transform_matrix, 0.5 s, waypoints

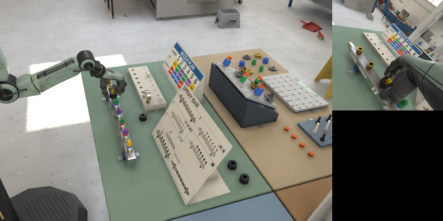R 530 -107 116, 0 -1 -100, 100 -1 0, 46, tips 19 24 149, 31 89 150, 8 89 150, -14 48 80. Base. Camera -103 -1203 977, 53 59 -61, 76 -65 3
matrix: 0.009 1.000 0.002 0.530 1.000 -0.009 -0.005 -0.107 -0.005 0.002 -1.000 0.116; gripper: 0.046; thumb: 0.019 0.024 0.149; index: 0.031 0.089 0.150; middle: 0.008 0.089 0.150; ring: -0.014 0.048 0.080
base: 0.000 0.000 0.000

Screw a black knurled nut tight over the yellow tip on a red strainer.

matrix: -0.648 0.762 -0.004 0.530 0.762 0.648 0.001 -0.106 0.003 -0.002 -1.000 0.116; gripper: 0.035; thumb: 0.019 0.029 0.149; index: 0.031 0.083 0.150; middle: 0.008 0.082 0.150; ring: -0.014 0.048 0.079
